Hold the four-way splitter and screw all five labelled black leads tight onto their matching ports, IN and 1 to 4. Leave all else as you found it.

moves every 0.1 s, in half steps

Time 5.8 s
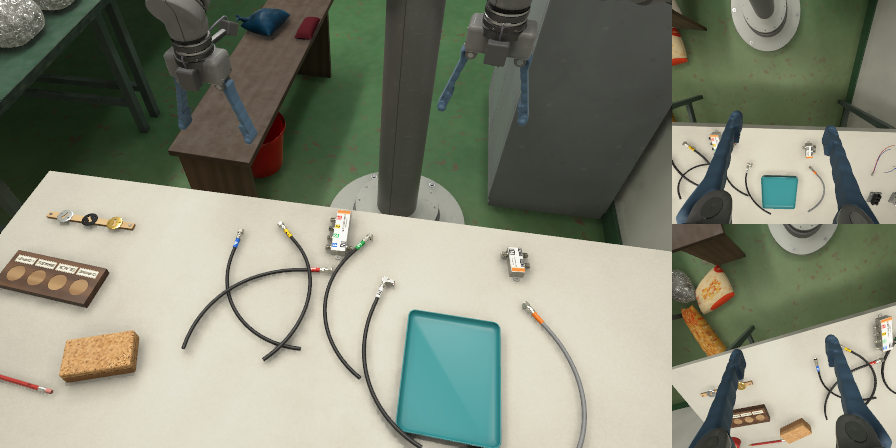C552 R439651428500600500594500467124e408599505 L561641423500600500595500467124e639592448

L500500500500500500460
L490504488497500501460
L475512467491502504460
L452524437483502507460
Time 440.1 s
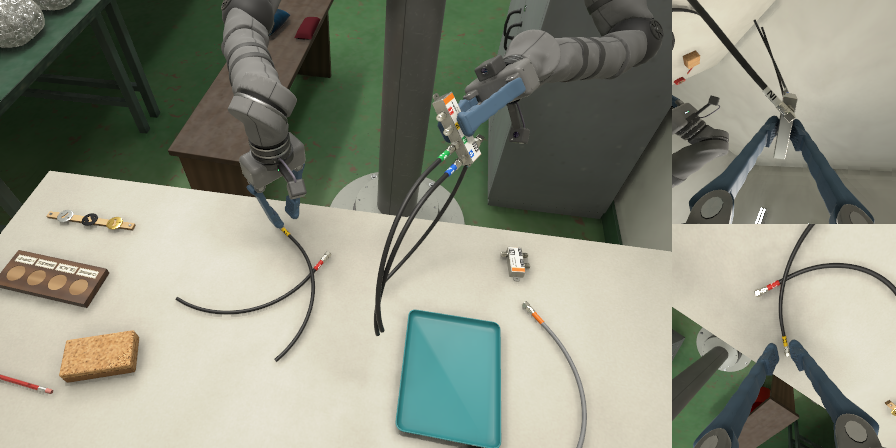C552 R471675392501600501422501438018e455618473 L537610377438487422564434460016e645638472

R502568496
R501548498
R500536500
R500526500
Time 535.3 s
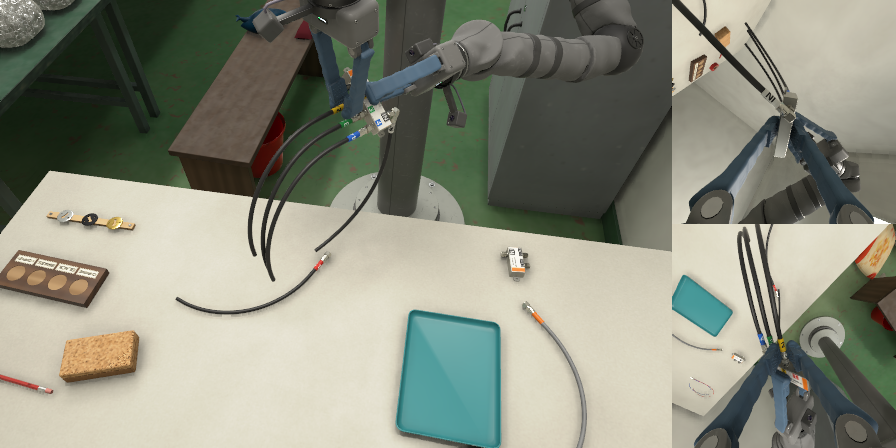C552 R501611391505600504436500577010e468570462 L506610395424488437548424457016e633637465

hold
hold
hold
hold
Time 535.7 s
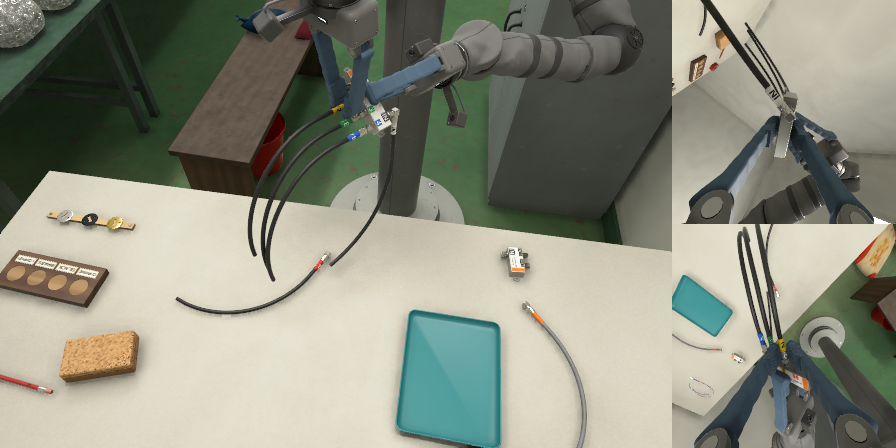C552 R501611391505600504436500577010e468570462 L506610395424488437548424457016e633637465

hold
hold
hold
hold
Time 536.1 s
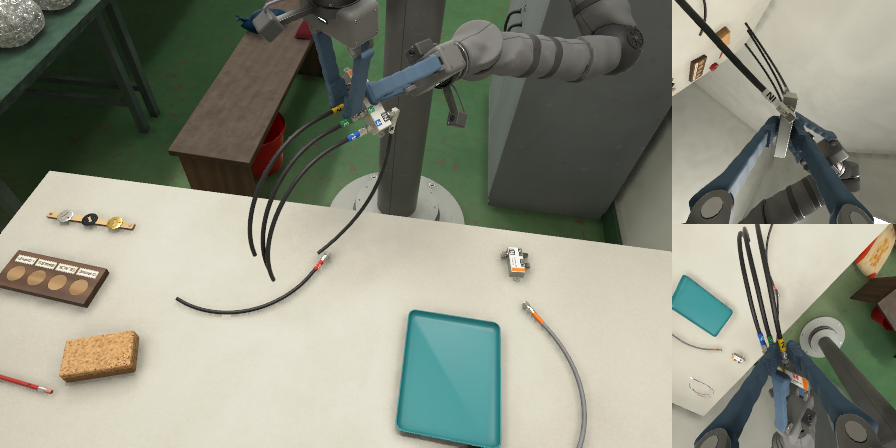C552 R501611391505600504436500577010e468570462 L506610395424488437548424457016e633637465

hold
hold
hold
hold
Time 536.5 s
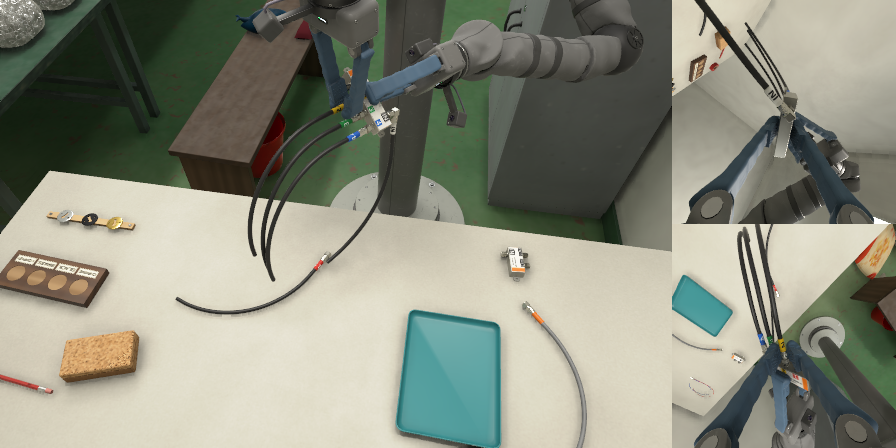C552 R501611391505600504436500577010e468570462 L506610395424488437548424457016e633637465

hold
hold
hold
hold
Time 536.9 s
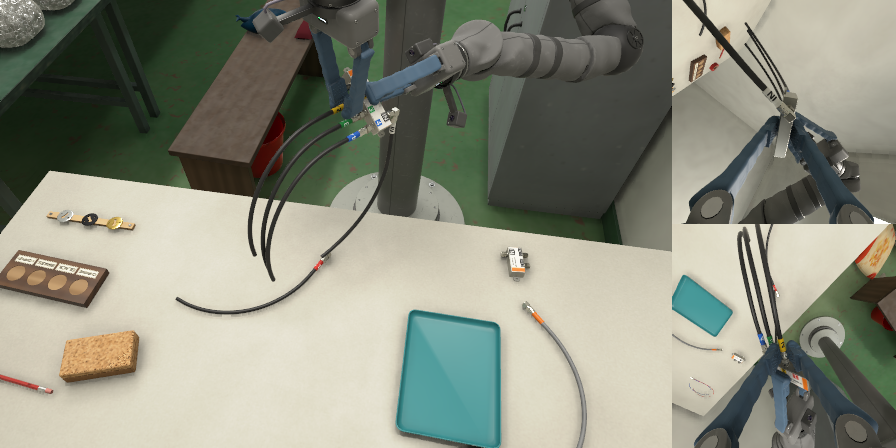C552 R501611391505600504436500577010e468570462 L506610395424488437548424457016e633637465

hold
hold
hold
hold
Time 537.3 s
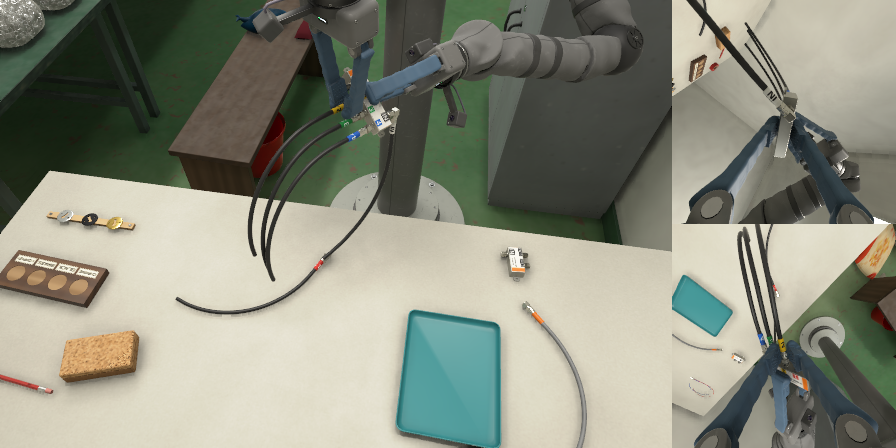C552 R501611391505600504436500577010e468570462 L506610395424488437548424457016e633637465

hold
hold
hold
hold
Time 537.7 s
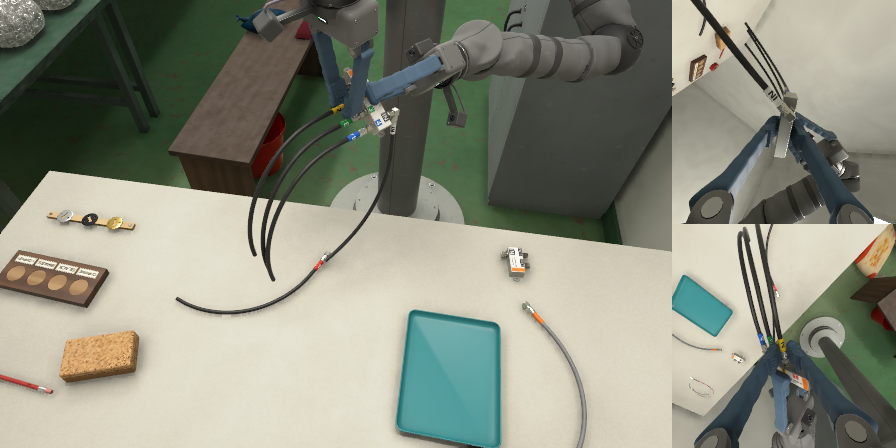C552 R501611391505600504436500577010e468570462 L506610395424488437548424457016e633637465

hold
hold
hold
hold
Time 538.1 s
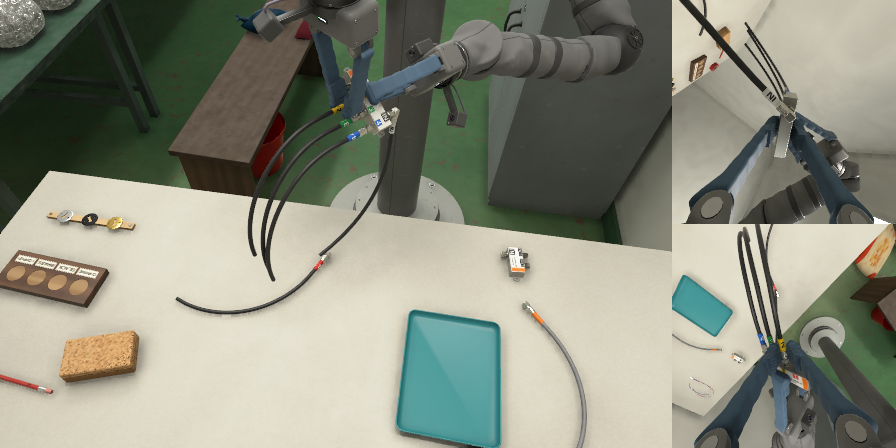C552 R501611391505600504436500577010e468570462 L506610395424488437548424457016e633637465

hold
hold
hold
hold
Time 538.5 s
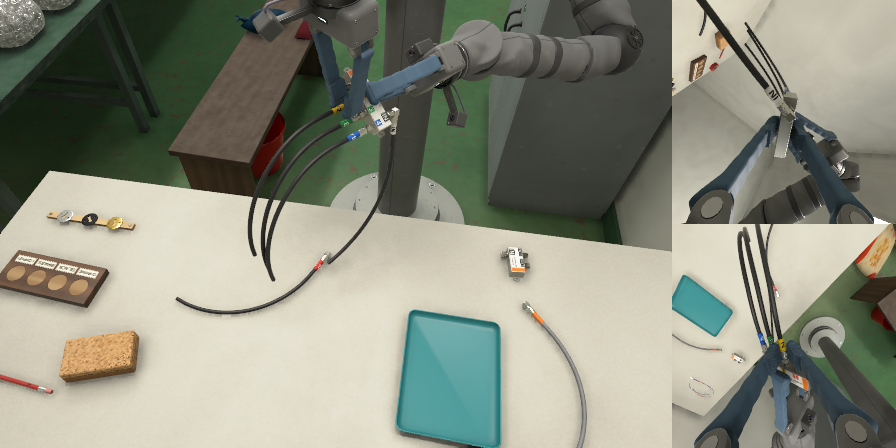C552 R501611391505600504436500577010e468570462 L506610395424488437548424457016e633637465

hold
hold
hold
hold
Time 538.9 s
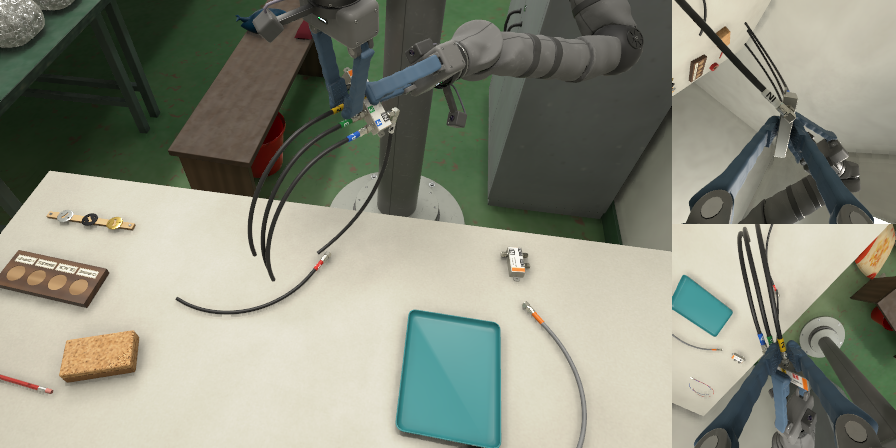C552 R501611391505600504436500577010e468570462 L506610395424488437548424457016e633637465

hold
hold
hold
hold
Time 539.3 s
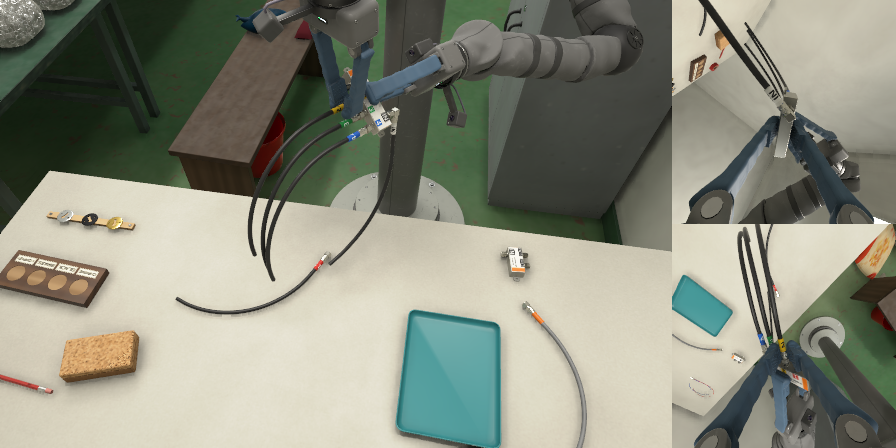C552 R501611391505600504436500577010e468570462 L506610395424488437548424457016e633637465

hold
hold
hold
R502500501500500500511
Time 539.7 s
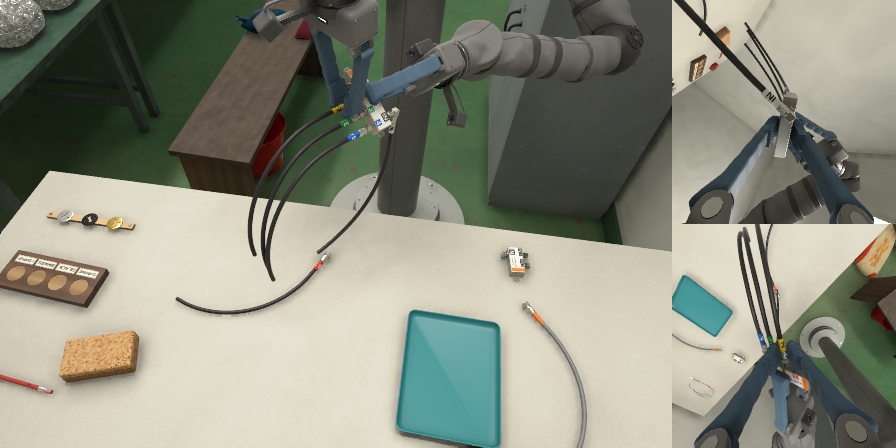C552 R501611391505600504436500577010e468570462 L506610395424488437548424457016e633637465

hold
hold
hold
hold
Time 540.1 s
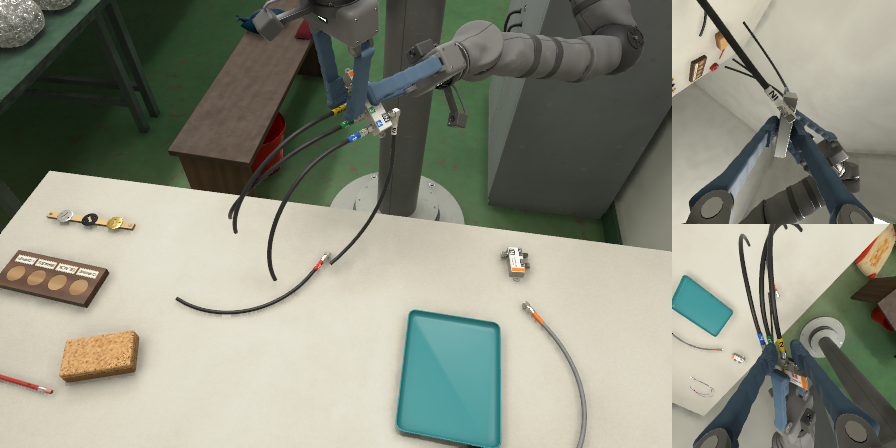C552 R501610391505600503436500577021e468570463 L507610395424488437548424457016e633637465

L498496499
hold
R502504501507498495500 L497496501514502516500
R504504502517496484500 L497494501541506539500
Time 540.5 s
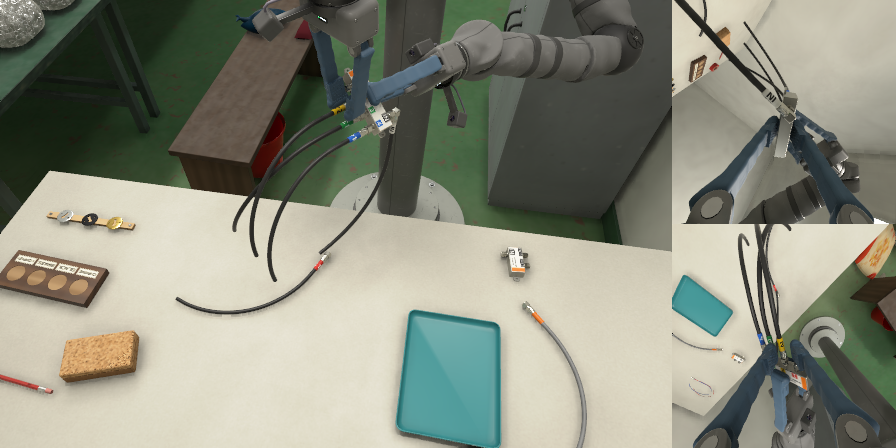C552 R501610391505600504436500577021e468570462 L507610395424488436549424456016e632638465

R505506503522494480500 L498494504566510563500
R505506503518496482500 L497496505584514577500
L498498504591514585500
L499500502596514588500
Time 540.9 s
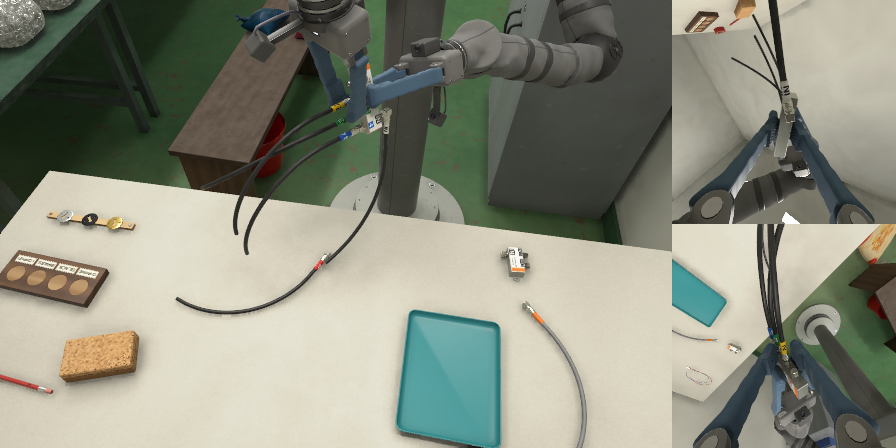C552 R501611391514598514434499575021e477568462 L506609395425486436564467431016e627646471

L500502500584512577500e446556548
L500500500558508553500e464536531
Le483518516
hold
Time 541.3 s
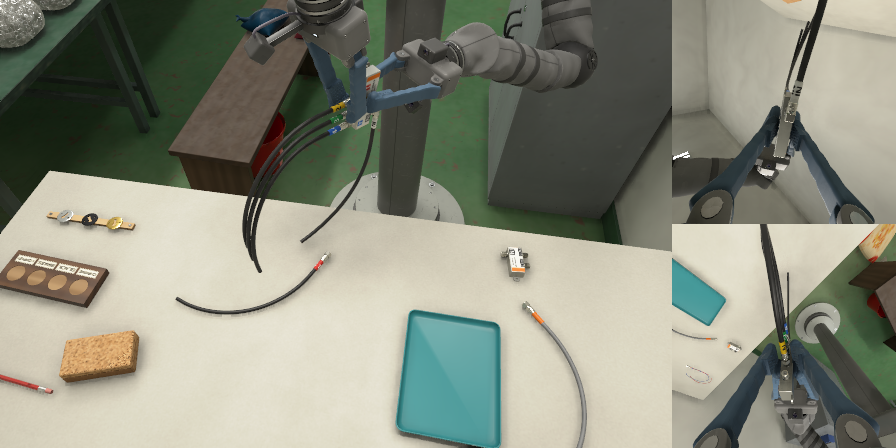C552 R501611391514598514434499575021e478568462 L506609395426485434564515425016e620653477

hold
hold
hold
hold
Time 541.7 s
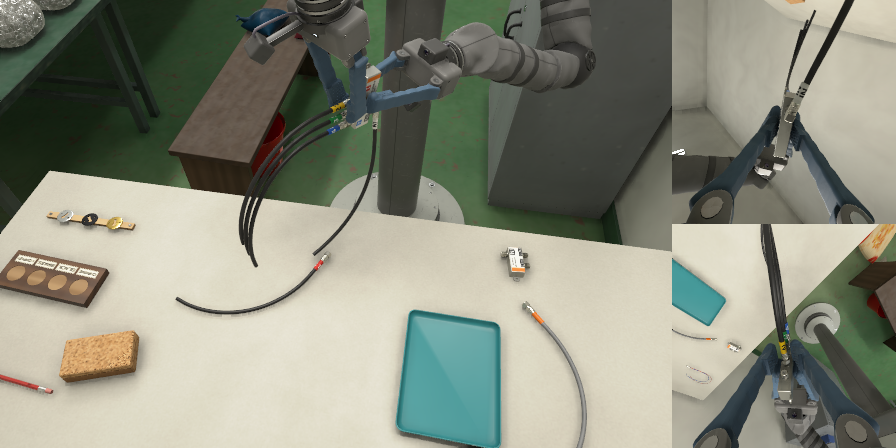C552 R501611391514598514434499575021e478568462 L506609395426485434563517425016e620654477

R500500500500500500479
hold
hold
hold
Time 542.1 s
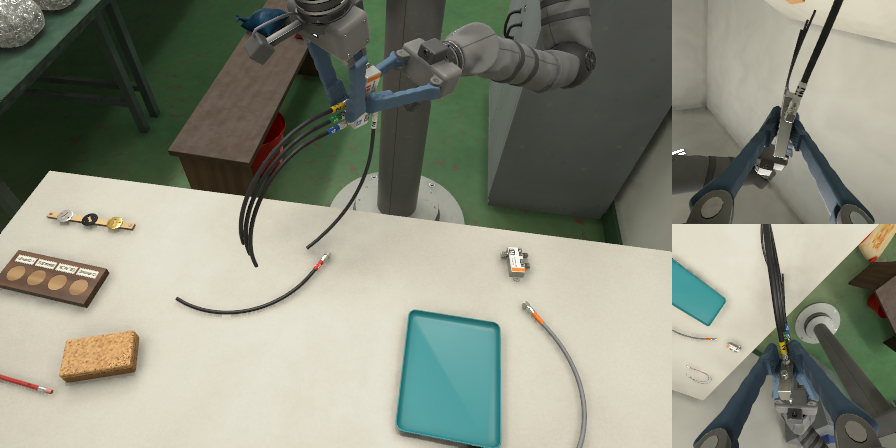C552 R501611391514598514434499575010e478568462 L506609395426485434564517425016e620654477

L499500502502500501500
hold
hold
hold
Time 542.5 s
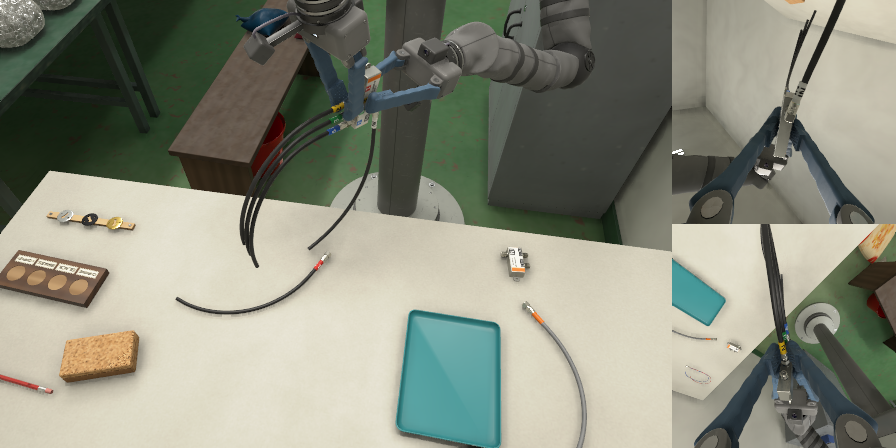C552 R501611391514598514434499575009e478568462 L506609395426486434564518425016e619654477

hold
L502502501489500490500
L502504501475496478500
L502504501461494466500
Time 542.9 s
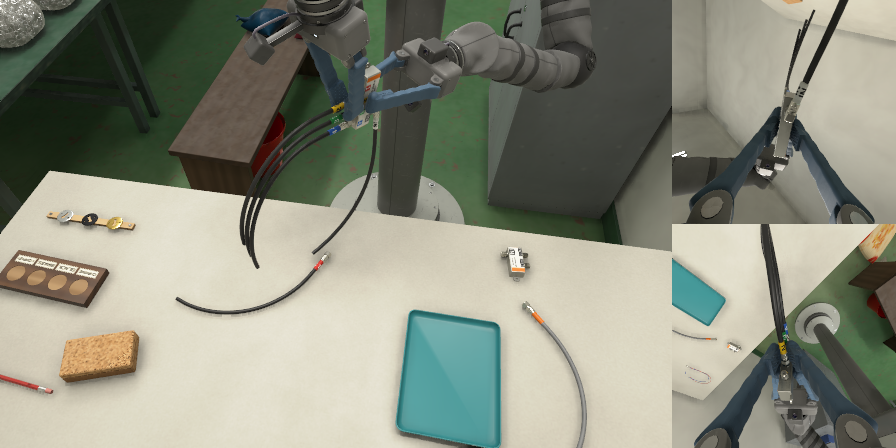C552 R501611391514598514434499575009e478568462 L506609395426486434565513425016e620653476

L502504501456494459500
R500498500500500500500 L502502501452494457500
L502502501451494455500
L502502501450494456500
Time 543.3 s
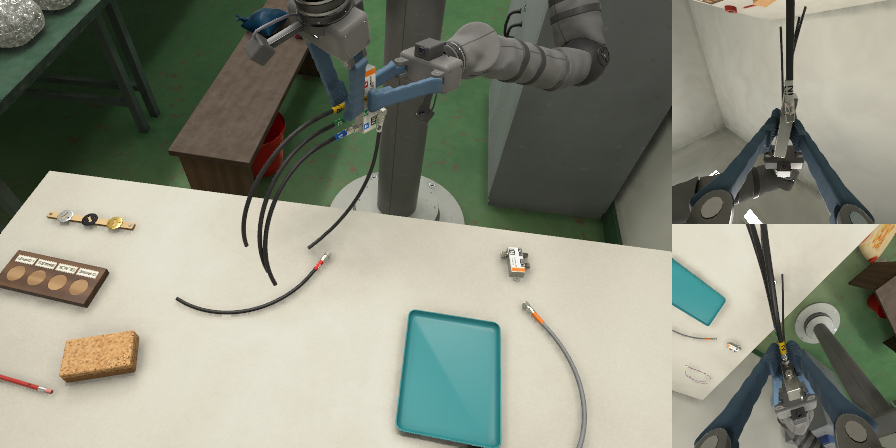C552 R501611391514598514434499575009e478568462 L506609395425486435567481428016e625649473

L500502500451494455500
L500502500460494464500
hold
hold
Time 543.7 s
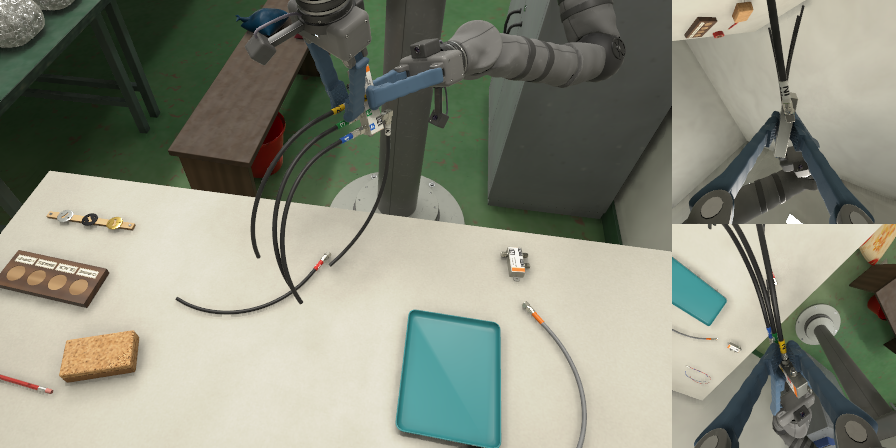C552 R501611391514598513433499575009e477569462 L506610395425487436562454436016e628644469

hold
hold
hold
hold
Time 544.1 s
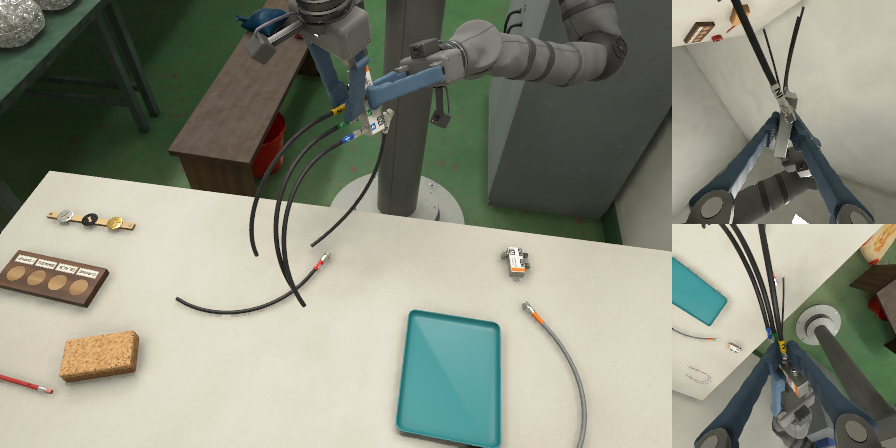C552 R501611391514598513433500575010e476569462 L506610395425487435562452438016e629643469

hold
hold
hold
hold
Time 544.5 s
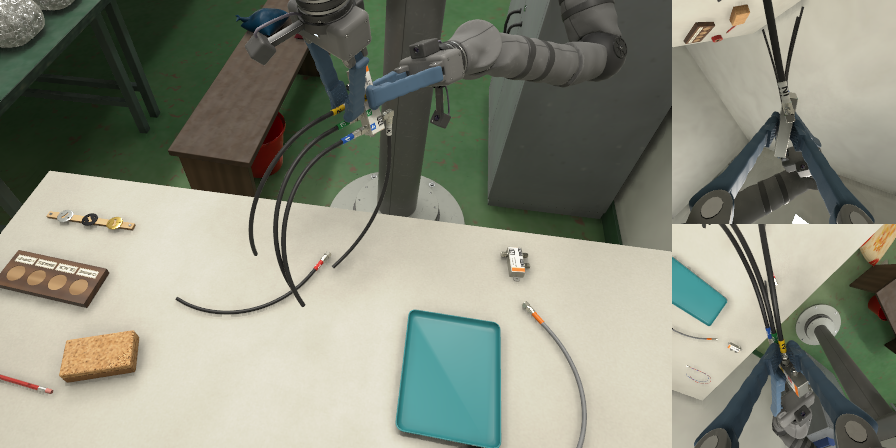C552 R501611391514598513433500575010e476569462 L506610395425487435562452438016e629643469

hold
R500500500500500500500
hold
hold
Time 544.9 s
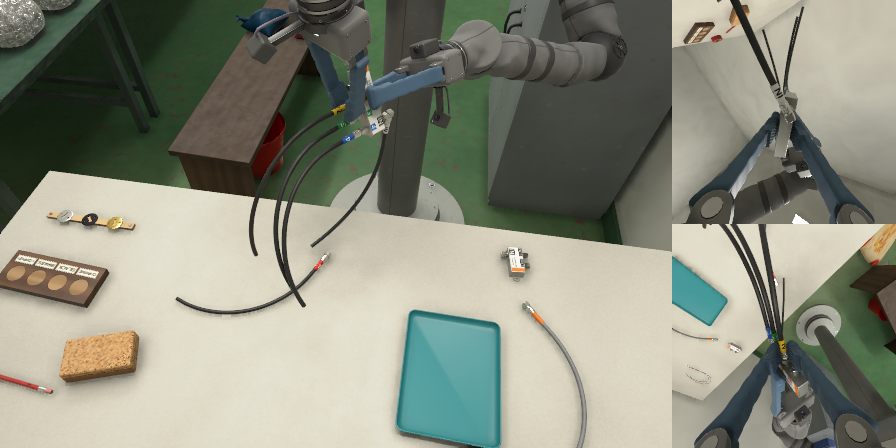C552 R501612391514598512433500574010e476569462 L507610395425487435562452438016e629644469

hold
R499498502502500501511
hold
hold
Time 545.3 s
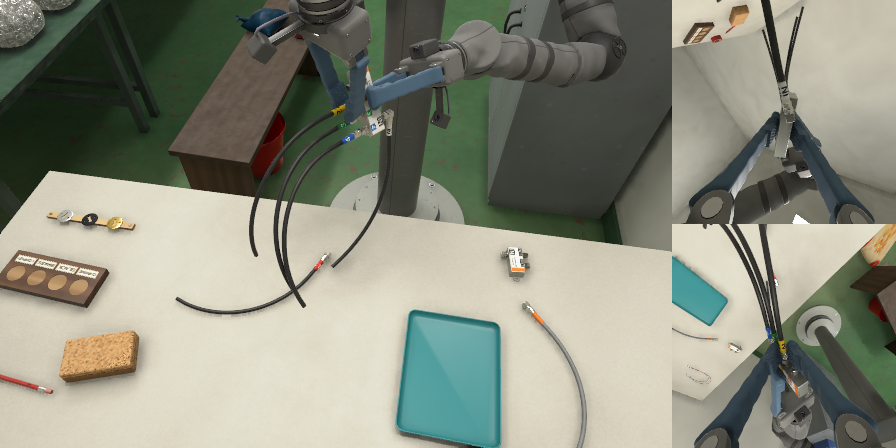C552 R501612391513598512433500574010e475569462 L506610395425487435562451438016e628644469

hold
R500500500503502499500
hold
hold
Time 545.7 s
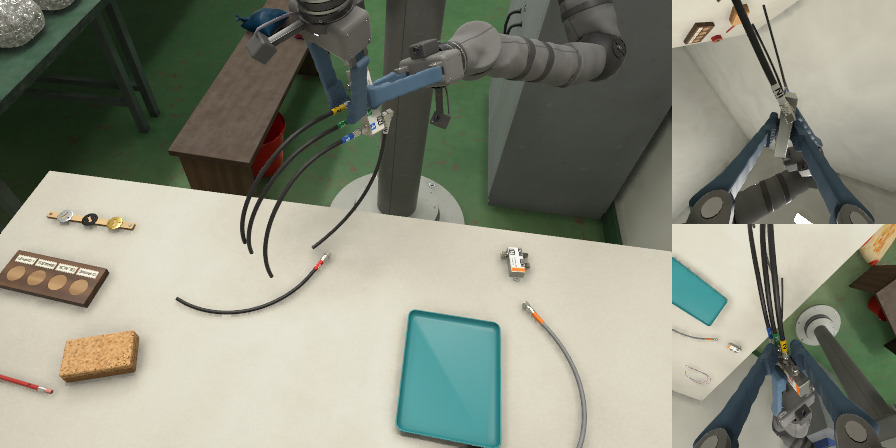C552 R501611391514598513433499575021e477568462 L506610395425487436561451438016e629644469

hold
hold
R499496502 L500498500523504521500
R497492501502500501500 L499500502554508548500
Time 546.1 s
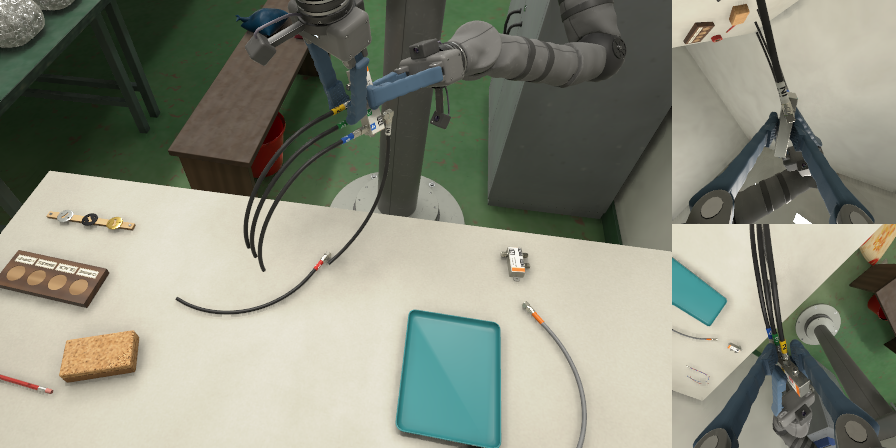C552 R501611391514598513434499575021e477568462 L506610395425487436562453437016e628644469

R497490501 L499500502563510557500
hold
R499498502502500501500 L502500501524502524500
R499500502
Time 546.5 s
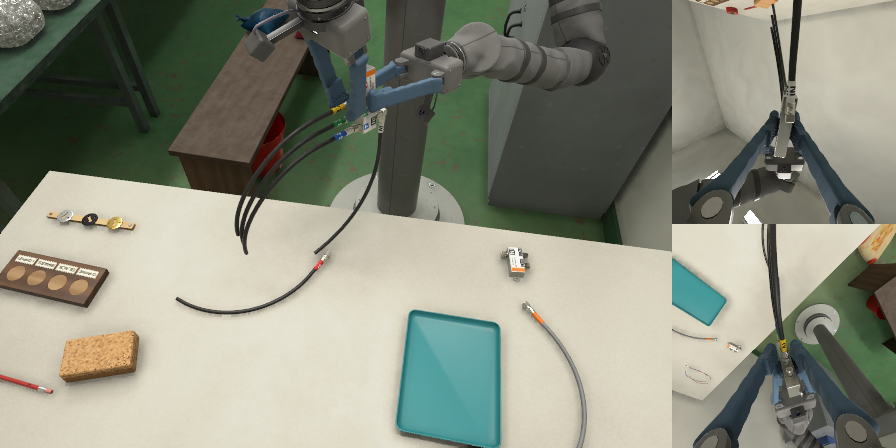C552 R501610391514598514434498575021e479567462 L506610395425486435566487426016e624650473

hold
L500498500
hold
hold
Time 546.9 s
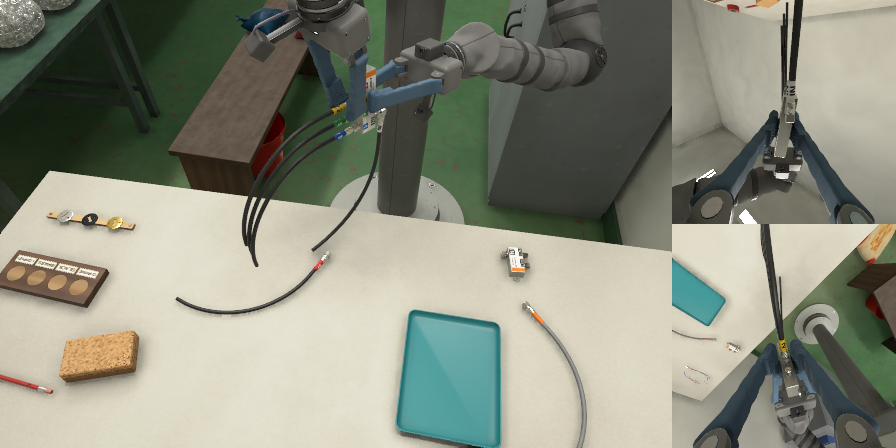C552 R501610391513598514434498575021e480567462 L506610396426486435567489426016e623651474

hold
hold
R500500500500500500479
hold
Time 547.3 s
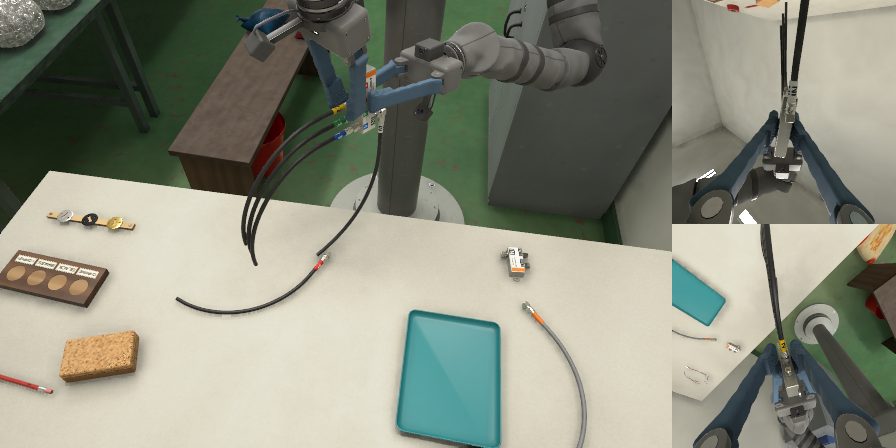C552 R501610391513598514434498575021e480567462 L506610395426486435567489426016e623651474

hold
hold
hold
hold
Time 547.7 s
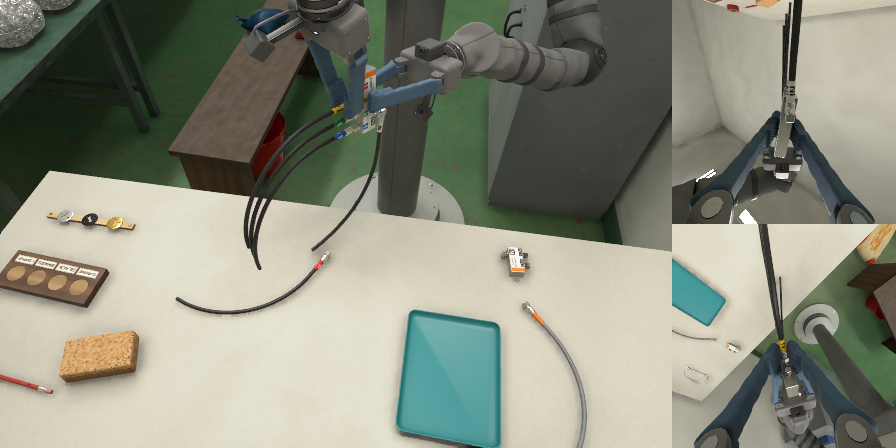C552 R501610391513598514434498575010e480567462 L506610395426486435567489427016e623651474

hold
hold
L500498500492500494500
L499498497477498479500
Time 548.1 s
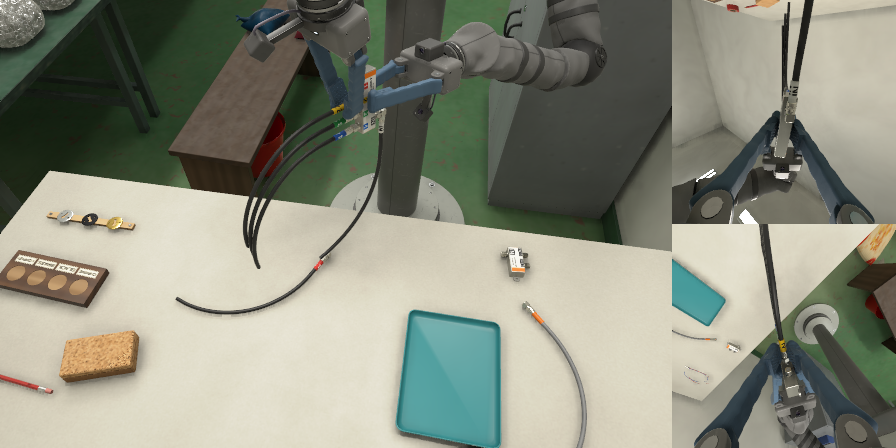C552 R501610391513598514434498575010e480567462 L506610395426486435567488427016e623650474

L499498497461496466500
L499498497452494457500
L501498498455494461500
L501498498467496472500
